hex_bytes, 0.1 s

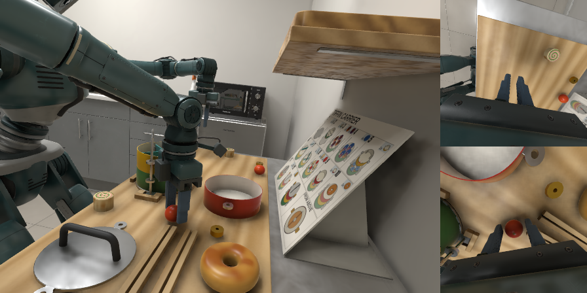R -64 270 459, 1 100 0, 57 0 -83, 47. L -52 163 926, 1 100 -1, 98 -1 -18, 14. Base. Camera 1127, 3 26 97, 99 -11 0

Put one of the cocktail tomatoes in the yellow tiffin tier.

8058018058197F18009B2800800800800800800DE8800800800
